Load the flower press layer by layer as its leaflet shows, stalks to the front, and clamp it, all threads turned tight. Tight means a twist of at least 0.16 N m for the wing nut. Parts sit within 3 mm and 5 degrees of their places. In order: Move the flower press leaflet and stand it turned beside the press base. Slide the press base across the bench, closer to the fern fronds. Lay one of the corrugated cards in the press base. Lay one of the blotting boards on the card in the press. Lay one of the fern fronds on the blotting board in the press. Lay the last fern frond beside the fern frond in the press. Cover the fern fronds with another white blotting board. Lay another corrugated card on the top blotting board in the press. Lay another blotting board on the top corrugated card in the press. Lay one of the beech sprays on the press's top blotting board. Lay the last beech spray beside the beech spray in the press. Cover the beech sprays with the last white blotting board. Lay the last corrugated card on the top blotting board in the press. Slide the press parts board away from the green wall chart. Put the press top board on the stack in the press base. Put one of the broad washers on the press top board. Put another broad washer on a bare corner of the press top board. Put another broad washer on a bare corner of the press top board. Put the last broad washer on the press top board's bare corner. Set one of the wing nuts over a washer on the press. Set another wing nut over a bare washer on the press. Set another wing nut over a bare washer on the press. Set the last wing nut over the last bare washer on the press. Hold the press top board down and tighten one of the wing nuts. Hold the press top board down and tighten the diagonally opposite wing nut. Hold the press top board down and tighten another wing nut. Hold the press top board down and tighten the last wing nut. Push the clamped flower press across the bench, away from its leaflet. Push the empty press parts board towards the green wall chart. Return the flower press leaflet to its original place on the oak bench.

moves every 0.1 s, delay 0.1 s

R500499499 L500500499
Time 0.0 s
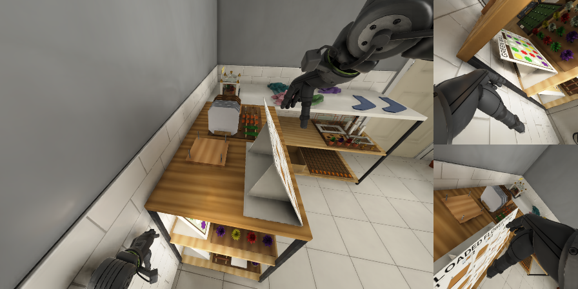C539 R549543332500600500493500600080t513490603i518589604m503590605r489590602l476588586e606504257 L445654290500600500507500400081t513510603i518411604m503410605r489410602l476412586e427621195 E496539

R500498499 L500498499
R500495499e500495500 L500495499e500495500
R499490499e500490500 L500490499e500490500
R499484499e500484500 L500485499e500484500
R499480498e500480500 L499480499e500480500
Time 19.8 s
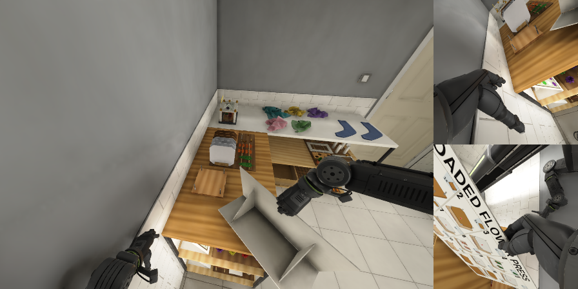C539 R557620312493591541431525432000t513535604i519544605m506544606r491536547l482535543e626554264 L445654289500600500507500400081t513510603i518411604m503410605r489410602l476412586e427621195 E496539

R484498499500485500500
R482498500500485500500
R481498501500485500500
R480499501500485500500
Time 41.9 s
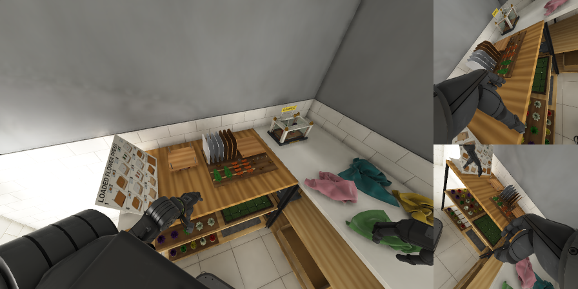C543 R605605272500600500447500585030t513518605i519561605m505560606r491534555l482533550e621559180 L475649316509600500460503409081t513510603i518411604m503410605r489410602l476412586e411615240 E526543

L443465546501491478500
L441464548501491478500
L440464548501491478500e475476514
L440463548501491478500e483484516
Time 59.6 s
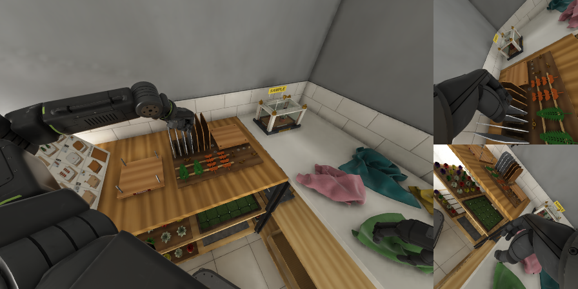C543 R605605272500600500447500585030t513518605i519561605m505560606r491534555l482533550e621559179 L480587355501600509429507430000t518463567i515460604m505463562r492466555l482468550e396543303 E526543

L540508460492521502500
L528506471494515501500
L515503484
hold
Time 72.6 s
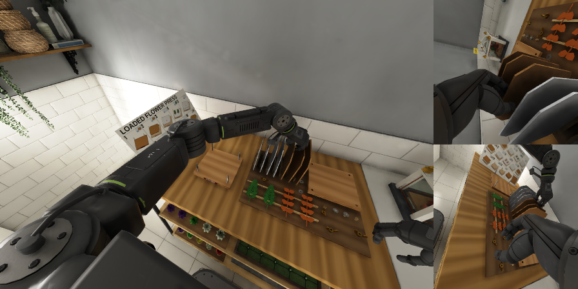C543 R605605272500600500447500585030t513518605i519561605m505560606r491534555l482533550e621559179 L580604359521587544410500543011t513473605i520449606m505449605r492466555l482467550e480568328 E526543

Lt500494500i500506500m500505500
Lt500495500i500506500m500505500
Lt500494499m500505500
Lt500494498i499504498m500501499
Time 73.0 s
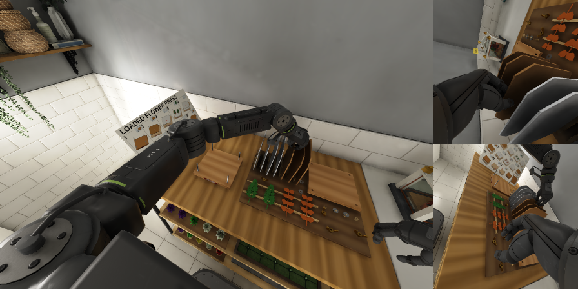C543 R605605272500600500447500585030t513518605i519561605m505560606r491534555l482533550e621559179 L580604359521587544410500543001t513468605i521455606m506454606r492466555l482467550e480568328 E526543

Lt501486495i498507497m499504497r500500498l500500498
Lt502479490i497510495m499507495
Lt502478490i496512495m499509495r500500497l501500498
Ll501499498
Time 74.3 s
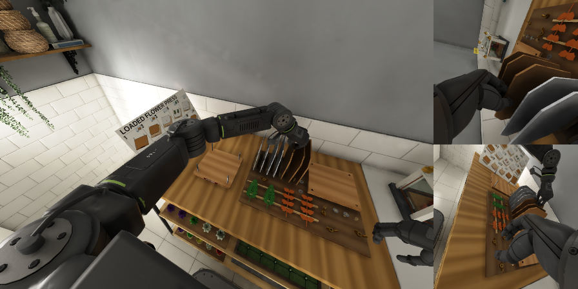C543 R605605272500600500447500585030t513518605i519561605m505560606r491534555l482533550e621559179 L580603359521587544410500543000t513467605i521456606m505455605r492466549l482467544e480567329 E526543

L499446499
L498431499
L496424499501500500500
L493423498502501500500r499499499l500499499
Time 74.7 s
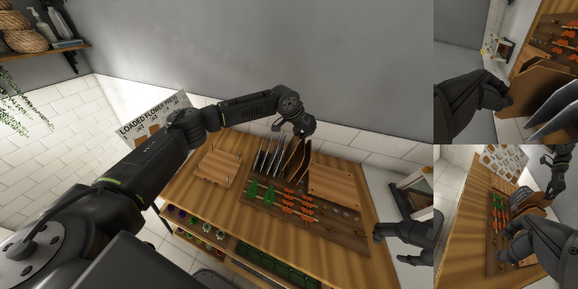C543 R605605272500600500447500585030t513518605i519561605m505560606r491534555l482533550e621559179 L580583359521587544410500543000t513467605i521456606m505455605r492466548l482466544e482555329 E526543

L483432497507504500500e494464501
L468446494513508501500
L451463492520512501500
L436477490525516501500
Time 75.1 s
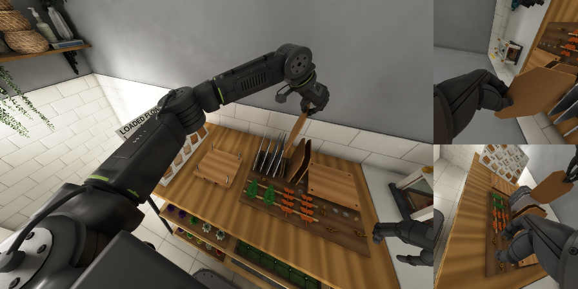C543 R605605272500600500447500585030t513518605i519561605m505560606r491534555l482533550e620559179 L573560358524582552413495548000t513467605i521456606m505455605r491465547l481465543e473545331 E526543

L429486489528519501500
L426492488529520502500
L429501489529520504500e424508495
L435513490528520506500
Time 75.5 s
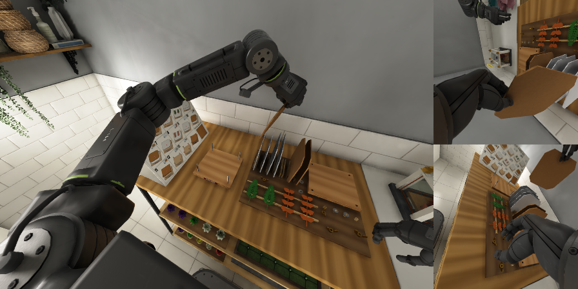C543 R605605272500600500447500585030t513518605i519561605m505560606r491534555l482533550e621559179 L550554354537560571425474561000t512467605i521456606m505455605r491465547l481465543e446547332 E526543

L442529491527521509500
L449545493526521512500
L454556494526521514500
L456561494525520515500
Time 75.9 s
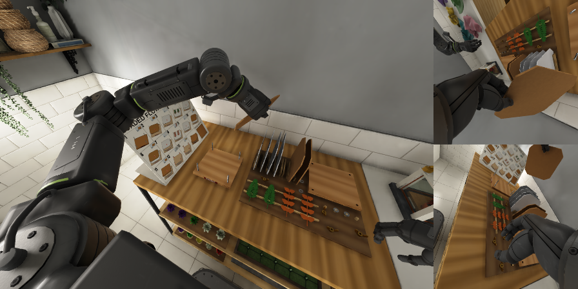C543 R605604272500600500447500585030t513518605i519561605m505560606r491534555l482533550e621559179 L530563352551539577446445564000t512467605i521456606m505455605r491465547l481465543e425553327 E526543

L456563493525520515500t504478490i496512494r500499500
L457562493525520515500
L457562493525521515500e459512470
L457561494526521515500e463507469
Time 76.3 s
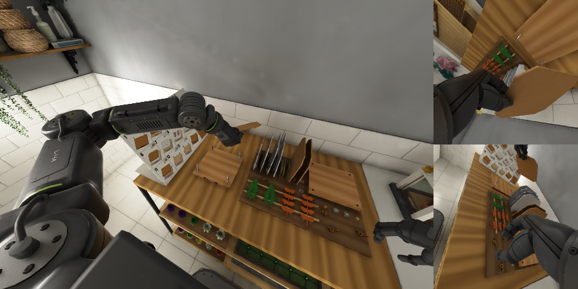C543 R605604272500600500447500585030t513518605i519561605m505560606r491534555l482533550e621558179 L515585350564525573473419552000t513467605i521457605m505455605r491464547l481465543e409560317 E526543

L458560494525520514500
L460557495524519514500
L465548495520516512500
L474536496515512509500
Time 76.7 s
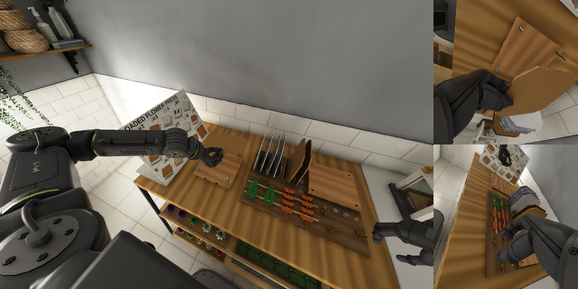C543 R605605272500600500447500585030t513518605i519561605m505560606r491534555l482533550e621559179 L501607348577517561499404527000t513467605i522457605m505455605r491464547l481465543e398562307 E526543

L483522497510508506500
L492511498
L497504499
hold
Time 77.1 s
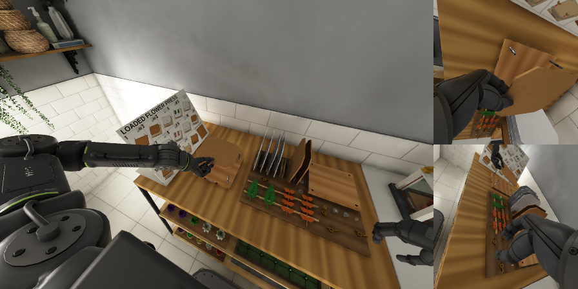C543 R605605272500600500447500585030t513518605i519561605m505560606r491534555l482533550e621559179 L496615347582515555508402516000t513467605i522457605m505455605r491464547l481465543e396563304 E526543

hold
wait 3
L501499500
hold
hold
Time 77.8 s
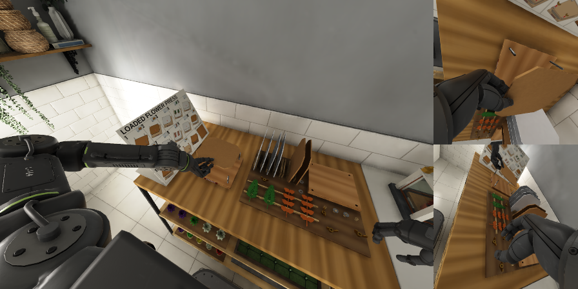C543 R605605272500600500447500585030t513518605i519561605m505560606r491534555l482533550e621559179 L496615347582515556508402516000t513467605i522457605m505455605r491464547l481465543e396563304 E526543

hold
hold
L499503500497500497500t505478490i495512494
L500507500493499495500
L500516501491499495500
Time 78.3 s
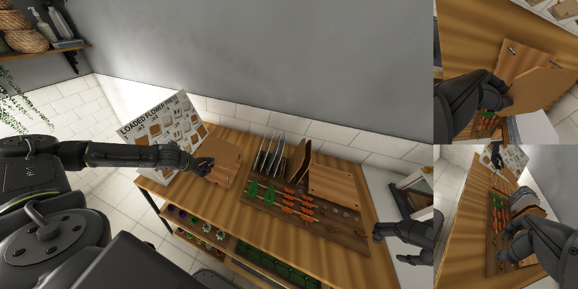C543 R605605272500600500447500585030t513518605i519561605m505560606r491534555l482533550e621559179 L496616348582515555506402518000t513467605i520456605m505455605r491464547l481465543e396563304 E526543

L500523501492499495500
L500530500
L499533499
L499531499i499513495m500507497
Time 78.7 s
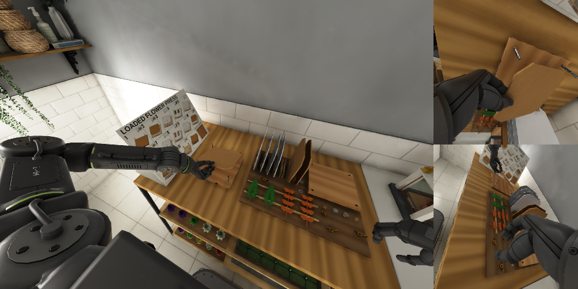C543 R605605272500600500447500585030t513518605i519561605m505560606r491534555l482533550e621559179 L496625348582515555500404526000t513466605i518455606m505456604r491464547l481465543e398566306 E526543

L499526500501500500500
L500519500
L500513501501500500500
hold
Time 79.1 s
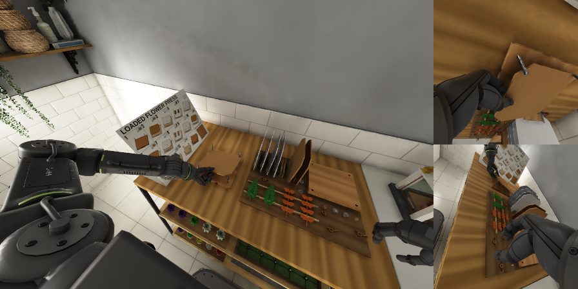C543 R605605272500600500447500585030t513518605i519561605m505560606r491534555l482533550e621559179 L497634348582515555500403526000t513466605i520455606m506455605r491464547l481465543e400570307 E526543

L500502500
L500500499
hold
hold
L500499499501500503500
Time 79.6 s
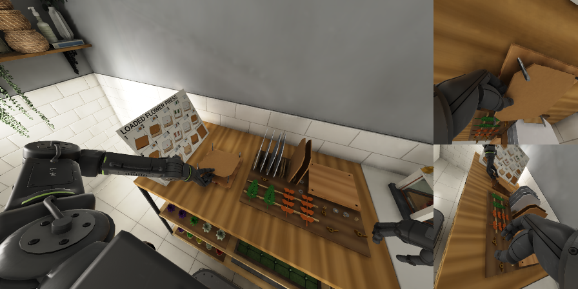C543 R605605272500600500447500585030t513518605i519561605m505560606r491534555l482533550e621559179 L497635349582515555500403525000t513466605i520455606m506455605r491464547l481465543e400570307 E526543

L500499499501500507500
L501498499502499510500t503479490i497513494
L501498499502499510500
L500498499501499507500
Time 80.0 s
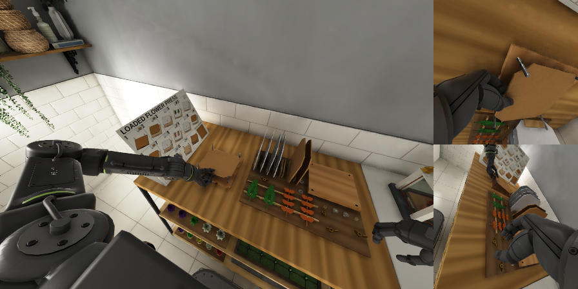C543 R605605272500600500447500585030t513518605i519561605m505560606r491534555l482533550e621559179 L497635348580522556510403523000t513466604i521456606m506455605r491464547l481465543e402570309 E526543

hold
L499500499500500501500
hold
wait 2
L499500499499502498500
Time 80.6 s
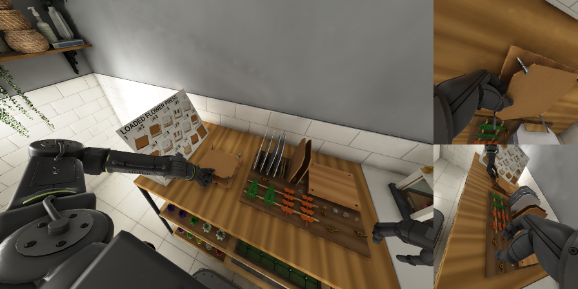C543 R605605272500600500447500585030t513518605i519561605m505560606r491534555l482533550e621559179 L497635348579524556513404523000t513466604i521456606m506455605r491464547l481465543e402570309 E526543

L499499499498503497500m499509495
L499499500498503497500
hold
hold
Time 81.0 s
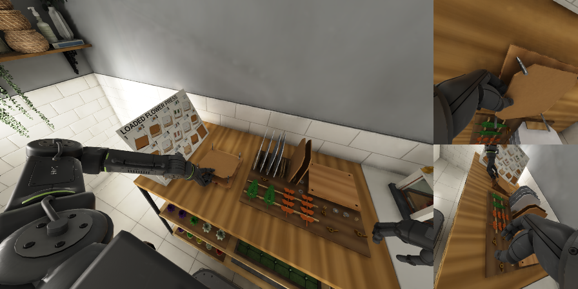C543 R605605272500600500447500585030t513518605i519561605m505560606r491534555l482533550e621559179 L497635348582523553511404525000t513466604i521456606m507455605r491464547l481465543e402569309 E526543

hold
Lt502483493i497509496m498507496
Lt501494498i499503499m499502499
Lt500501500i500499500m500499500
Lt500501500i500499500m501499500
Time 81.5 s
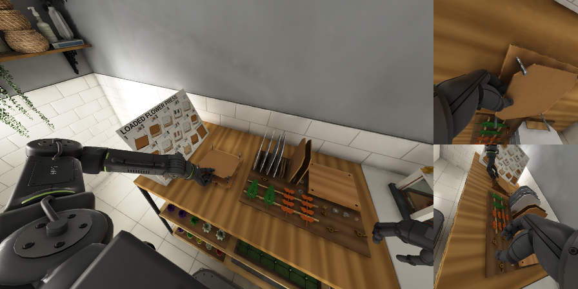C543 R605605272500600500447500585030t513518605i519561605m505560606r491534555l482533550e621559179 L497635348582523553511404525001t513468605i521455606m506454605r491464547l481465543e402569309 E526543

Lt500502500i500498500m501498500
Lt500502500i500498500m500498500
Lt500505500i500494500m500495500r500501501l500501501
Li499494500m499496500l501502502
Lm499497500r500502505l501503504
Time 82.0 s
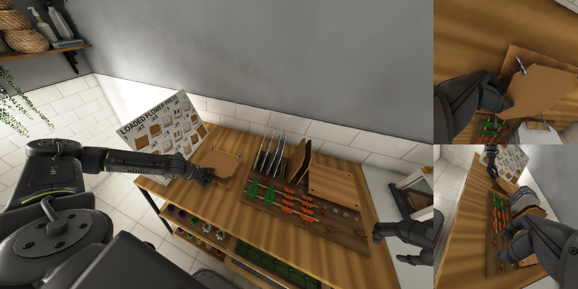C543 R605605272500600500447500585030t513518605i519561605m505560606r491534555l482533550e621559179 L497635348582523553511404525009t513471605i521450606m507450605r491465547l481465543e402569309 E526543

Li499499500r500501504l501501504
Lm499499500
L499500498495500502500m499499500r500500502l500500502
L498501497490500505500
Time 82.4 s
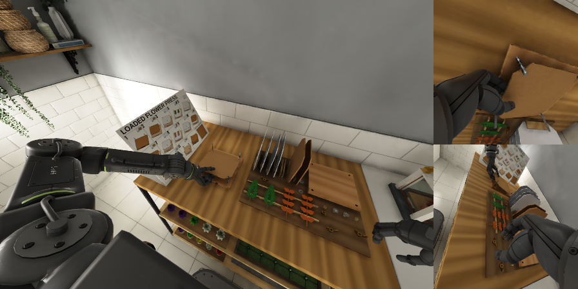C543 R605605272500600500447500585030t513518605i519561605m505560606r491534555l482533550e621559179 L497635348582523553511404525013t513473605i520448606m506448605r491466552l482467547e402569309 E526543

L498501496485500508500r500500502l500500501
L498501496482500509500l500500501
L498501494482500509500r500500502l500500501
L497501492484500507500l501500501
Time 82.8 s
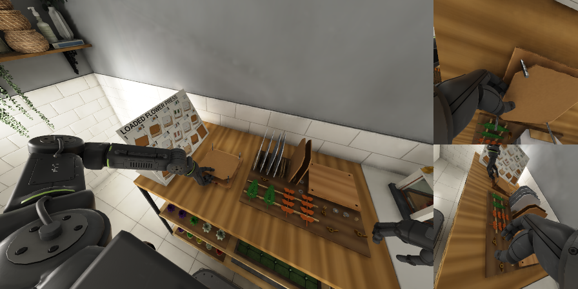C543 R605605272500600500447500585030t513518605i519561605m505560606r491534555l482533550e621559179 L496636347579540547519412543013t513474605i520448606m505447605r491466554l482467549e404568312 E526543

L496501489489500505500r500500502l501500501
L494501487
L494500487
L494500488
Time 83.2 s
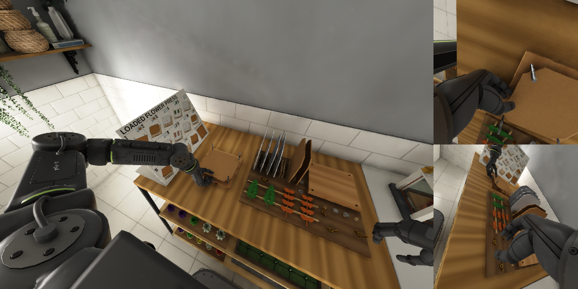C543 R605605272500600500447500585030t513518605i519561605m505560606r491534555l482533550e621559179 L494637343576550542524419553013t513474605i520448606m505447605r491466555l482467550e404567312 E526543

L496500492
hold
hold
hold
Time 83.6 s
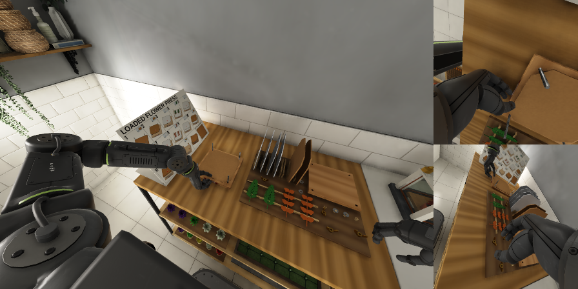C543 R605605272500600500447500585030t513518605i519561605m505560606r491534555l482533550e621559179 L493637341576550542524419553013t513474605i520448606m505447605r491466556l482467550e403567311 E526543

L498492496t500501500i500498500m500499500
L496481493
L495462490
L495445490
L497430493
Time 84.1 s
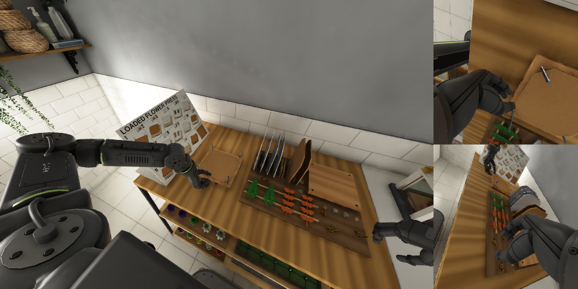C543 R605605272500600500447500585030t513518605i519561605m505560606r491534555l482533550e621559179 L492628338576550542524419553015t513474605i520446606m505447605r491466556l482467550e399563307 E526543

L501424498499499499500
L508431503496495498500
L517444507493490497500e511488514
L528465513488482495500e523492525
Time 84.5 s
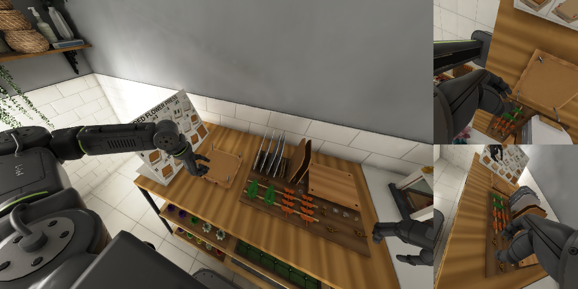C543 R605605272500600500447500585030t513518605i519561605m505560606r491534555l482533550e621558180 L493603338575550543521420556016t513475605i520446606m505447605r491466556l482467550e399558308 E526543

L537481518484476494500
L543492521481472493500
L545496521481471493500
L546497521480470493500
